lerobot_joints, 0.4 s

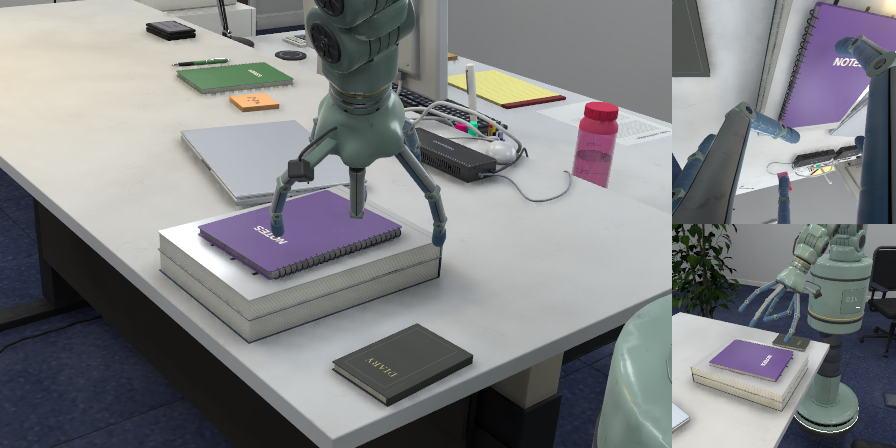R joints 61 13 -22 25 19 6 44, 340 -483 126, 1 -51 -86, 5 -86 51, 134, tips 0 20 176, 89 -29 191, 59 81 191, -59 81 192, -89 -29 192. Torso joints 255. Camera 262 476 547, 10 -90 -41, -99 -13 4
{"j1.pos": 61.4, "j2.pos": 13.1, "j3.pos": -22.4, "j4.pos": 24.8, "j5.pos": 19.3, "j6.pos": 5.9, "j7.pos": 44.4, "grip.pos": 74, "thumb_x.pos": 0.0, "thumb_y.pos": 19.6, "thumb_z.pos": 175.5, "index_x.pos": 88.5, "index_y.pos": -28.8, "index_z.pos": 191.2, "middle_x.pos": 58.8, "middle_y.pos": 81.0, "middle_z.pos": 191.5, "ring_x.pos": -58.8, "ring_y.pos": 80.9, "ring_z.pos": 191.5, "little_x.pos": -88.5, "little_y.pos": -28.8, "little_z.pos": 191.8, "t1.pos": 254.9}

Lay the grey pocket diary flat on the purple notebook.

{"j1.pos": 53.4, "j2.pos": 11.3, "j3.pos": -8.5, "j4.pos": 31.0, "j5.pos": 6.9, "j6.pos": -1.3, "j7.pos": 21.6, "grip.pos": 74, "thumb_x.pos": 0.0, "thumb_y.pos": 19.5, "thumb_z.pos": 175.5, "index_x.pos": 88.5, "index_y.pos": -29.1, "index_z.pos": 191.2, "middle_x.pos": 58.7, "middle_y.pos": 80.8, "middle_z.pos": 191.6, "ring_x.pos": -58.7, "ring_y.pos": 80.8, "ring_z.pos": 191.6, "little_x.pos": -88.8, "little_y.pos": -28.9, "little_z.pos": 192.1, "t1.pos": 255.2}
